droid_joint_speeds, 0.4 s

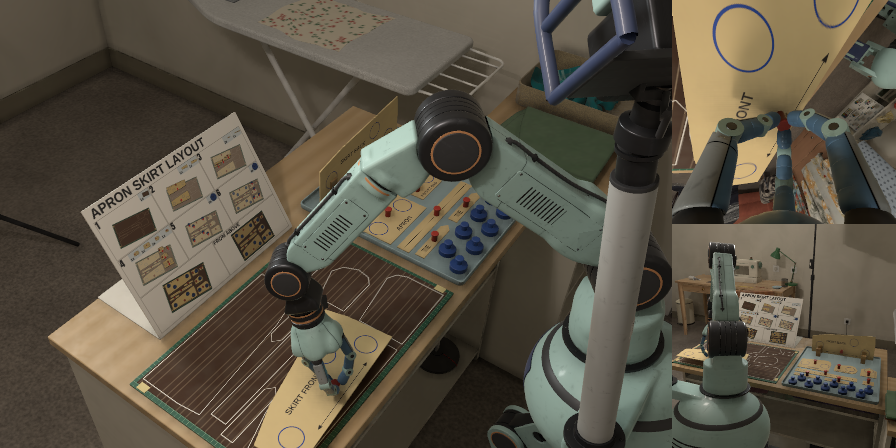R joints -36 40 97 8 54 -151, 314 313 64, -35 -2 -94, -94 -4 35, 11, tips 0 -13 146, 12 6 146, -11 7 146. Torso joints 260. Base. Camera -141 919 1126, 45 -60 -67, -80 -60 0

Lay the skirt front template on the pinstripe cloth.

[-0.01, 0.07, -0.05, -0.02, -0.01, 0.20, 1.00, 0.000, 0.000, 0.000, 0.000, 0.000, 0.000, 0.000, 0.000, 0.000, 0.000, 0.000, 0.000, 0.000]
